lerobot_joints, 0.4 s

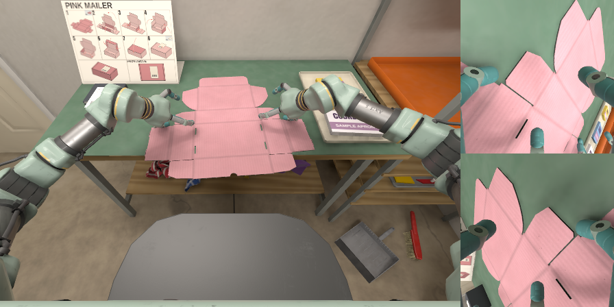R joints 69 40 -76 91 -138 55 35, 675 -159 45, 62 36 -70, -76 4 -65, 99, tips 0 -58 147, 49 27 147, -50 29 147. L joints 51 41 -50 100 -150 73 21, 641 183 45, 62 -35 -70, 76 4 65, 99, tips 0 58 147, 49 -27 147, -50 -29 147. Torso joints 257. Base. Head 0 52. Camera 100 0 525, 61 0 -79, 0 -100 0
{"right_j1.pos": 69.0, "right_j2.pos": 40.5, "right_j3.pos": -76.3, "right_j4.pos": 90.8, "right_j5.pos": -138.5, "right_j6.pos": 55.2, "right_j7.pos": 35.2, "right_grip.pos": 70, "right_thumb_x.pos": 0.0, "right_thumb_y.pos": -58.4, "right_thumb_z.pos": 146.8, "right_index_x.pos": 49.2, "right_index_y.pos": 26.9, "right_index_z.pos": 146.8, "right_middle_x.pos": -50.2, "right_middle_y.pos": 29.2, "right_middle_z.pos": 146.6, "left_j1.pos": 50.9, "left_j2.pos": 40.5, "left_j3.pos": -49.6, "left_j4.pos": 99.6, "left_j5.pos": -150.1, "left_j6.pos": 72.6, "left_j7.pos": 21.0, "left_grip.pos": 70, "left_thumb_x.pos": 0.0, "left_thumb_y.pos": 58.2, "left_thumb_z.pos": 146.6, "left_index_x.pos": 49.3, "left_index_y.pos": -26.8, "left_index_z.pos": 146.8, "left_middle_x.pos": -50.1, "left_middle_y.pos": -29.0, "left_middle_z.pos": 146.6, "t1.pos": 256.8, "forward.pos": 0.0, "left.pos": 0.0, "turn_left.pos": 0.0, "pan.pos": 0.0, "tilt.pos": 52.0}

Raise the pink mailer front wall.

{"right_j1.pos": 66.5, "right_j2.pos": 45.9, "right_j3.pos": -75.8, "right_j4.pos": 100.9, "right_j5.pos": -143.0, "right_j6.pos": 57.5, "right_j7.pos": 40.4, "right_grip.pos": 75, "right_thumb_x.pos": 0.0, "right_thumb_y.pos": -58.1, "right_thumb_z.pos": 146.7, "right_index_x.pos": 55.2, "right_index_y.pos": 36.9, "right_index_z.pos": 145.8, "right_middle_x.pos": -51.0, "right_middle_y.pos": 29.6, "right_middle_z.pos": 146.5, "left_j1.pos": 49.7, "left_j2.pos": 40.9, "left_j3.pos": -49.8, "left_j4.pos": 103.1, "left_j5.pos": -152.1, "left_j6.pos": 74.0, "left_j7.pos": 23.7, "left_grip.pos": 74, "left_thumb_x.pos": 0.0, "left_thumb_y.pos": 58.2, "left_thumb_z.pos": 146.5, "left_index_x.pos": 52.7, "left_index_y.pos": -38.0, "left_index_z.pos": 145.9, "left_middle_x.pos": -50.0, "left_middle_y.pos": -29.1, "left_middle_z.pos": 146.6, "t1.pos": 256.6, "forward.pos": 0.0, "left.pos": 0.0, "turn_left.pos": 0.0, "pan.pos": 0.0, "tilt.pos": 52.0}
